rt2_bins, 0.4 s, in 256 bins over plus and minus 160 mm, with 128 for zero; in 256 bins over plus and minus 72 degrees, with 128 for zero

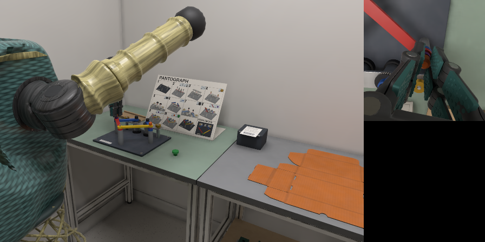R 621 37 124, 1 0 -100, 33 94 0, 11. Base. Camera -446 -785 563, 86 37 -34, 41 -91 3

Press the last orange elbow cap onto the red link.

0 128 128 120 128 128 128 255 128 128 128
